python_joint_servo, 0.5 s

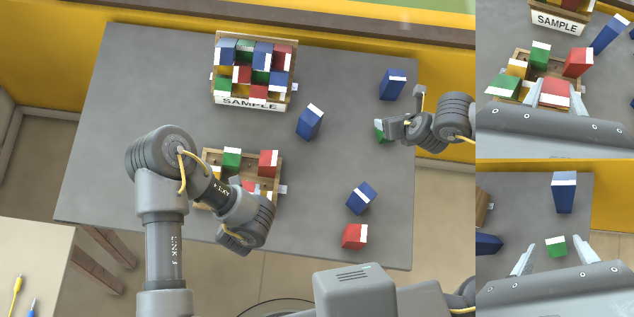R joints 80 57 -90 116 -65 -37 -37, 561 -357 92, 55 -2 -84, -4 -100 0, 70. L joints 100 -4 -130 129 -70 -60 26, 474 45 85, 68 -25 -69, -35 -94 -1, 43. Torso joints 700. Base. Camera 60 156 1366, 36 -8 -93, -23 -97 0
right.servo_j([1.393, 0.999, -1.570, 2.023, -1.137, -0.643, -0.650])
right.gripper.move(0.070)
left.servo_j([1.742, -0.074, -2.272, 2.250, -1.226, -1.043, 0.453])
left.gripper.move(0.043)
torso.move(0.700)
base.move(0.000, 0.000, 0.000)

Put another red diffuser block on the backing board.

left.servo_j([1.703, -0.065, -2.283, 2.221, -1.206, -1.073, 0.414])
left.gripper.move(0.026)
